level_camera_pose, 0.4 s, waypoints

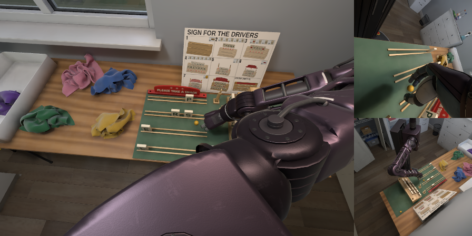R 147 563 244, 8 94 34, -90 21 -37, 24, tips 12 21 105, 20 58 105, 5 58 105, -8 34 55, -18 33 50. Base. Head -32 64. Camera 656, 0 90 44, 100 0 0
R537641311508594534410521463024t500500500i500500500m500500500r500500500l500500500 B500500500 E500500

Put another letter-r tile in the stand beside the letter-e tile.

R514641322487594530443518420025m501501500l500500499
